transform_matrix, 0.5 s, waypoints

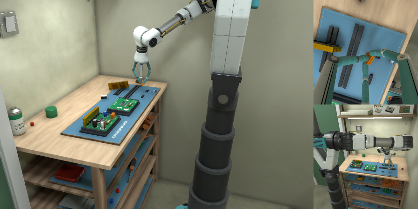R 463 -476 61, 10 -19 -98, -97 20 -13, 12, tips 0 2 196, 16 7 199, -16 8 199. Base. Camera 17 828 567, 23 -88 -42, -96 -27 3
matrix: -0.221 -0.970 0.097 0.463 -0.962 0.200 -0.186 -0.476 0.161 -0.134 -0.978 0.061; gripper: 0.012; thumb: 0.000 0.002 0.196; index: 0.016 0.007 0.199; middle: -0.016 0.008 0.199
base: 0.000 0.000 0.000

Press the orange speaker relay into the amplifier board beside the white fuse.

matrix: 0.009 -0.839 -0.543 0.452 -0.997 0.037 -0.074 -0.323 0.083 0.542 -0.836 0.073; gripper: 0.035; thumb: 0.000 0.016 0.190; index: -0.027 -0.009 0.177; middle: 0.026 -0.009 0.177
